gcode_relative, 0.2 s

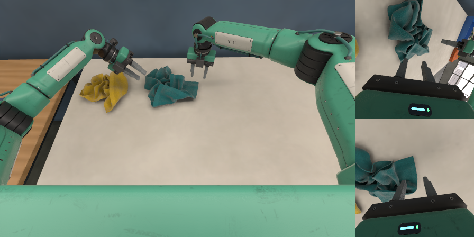R 720 -97 110, -1 0 -100, -20 -98 0, 46. L 687 163 140, -4 -70 -71, -7 -71 70, 38. Base. Head 0 57. Camera 125 1 667, 54 0 -84, 0 -100 0

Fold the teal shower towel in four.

T1 G91 G1 X13.4 Y3.9 Z-23.6 A0.0 B0.0 C0.0 S43.5
T2 G91 G1 X1.4 Y-15.9 Z-18.4 A-1.1 B-1.3 C-5.3 S38.0
